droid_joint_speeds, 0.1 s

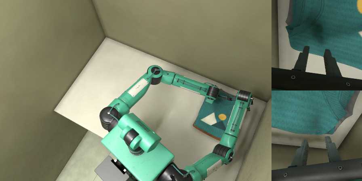R joints 52 11 -30 60 16 -94 -113, 792 -237 103, 24 -17 -95, 75 65 7, 36. L joints 80 7 -96 72 66 -78 -6, 688 -34 122, 27 7 -96, -93 -24 -28, 32. Torso joints 680. Base. Camera -40 -313 1792, 23 39 -89, 69 -71 -13

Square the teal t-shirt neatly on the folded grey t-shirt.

[0.01, 0.03, -0.06, -0.09, 0.12, 0.20, -0.43, 0.67, 0.00, 0.00, 0.00, 0.00, 0.00, 0.00, 0.00, 0.71, 0.000, 0.000, 0.000, 0.00]
